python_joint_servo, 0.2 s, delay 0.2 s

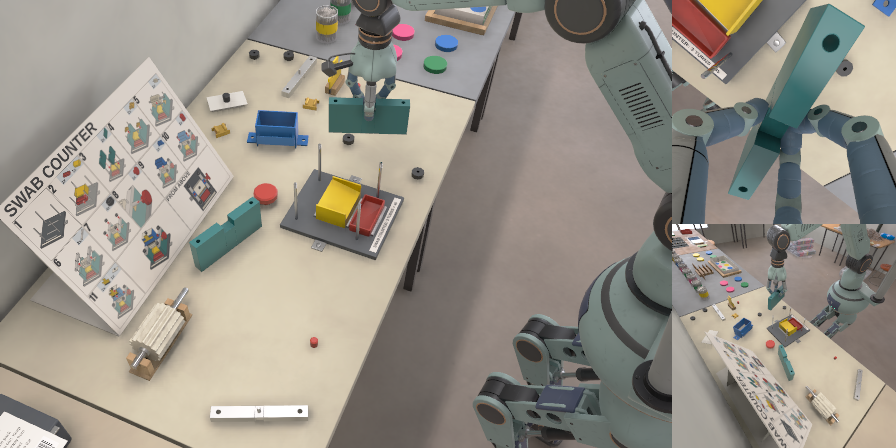R joints -4 29 74 0 67 61, 558 39 182, -1 1 -100, 53 -85 -1, 12, tips 0 -21 146, 7 8 142, -3 8 143. Torso joints 208. Base. Camera 19 873 1013, 38 -52 -77, -79 -61 2
arm.servo_j([-0.066, 0.509, 1.293, -0.001, 1.171, 1.073])
arm.gripper.move(0.012)
arm.move_thumb(0.000, -0.021, 0.146)
arm.move_index(0.007, 0.008, 0.142)
arm.move_middle(-0.003, 0.008, 0.143)
torso.move(0.208)
base.move(0.000, 0.000, 0.000)

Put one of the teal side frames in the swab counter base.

arm.servo_j([-0.174, 0.509, 1.293, -0.006, 1.170, 1.470])
arm.gripper.move(0.021)
arm.move_thumb(0.000, 0.010, 0.127)
arm.move_index(-0.017, -0.010, 0.120)
arm.move_middle(0.022, -0.013, 0.117)
